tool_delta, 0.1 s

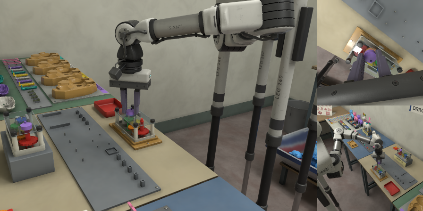R -73 355 840, 0 100 0, -99 0 17, 24. Base. Camera 457, 1 38 93, 100 -3 0

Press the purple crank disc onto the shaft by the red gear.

R492487504501499463476
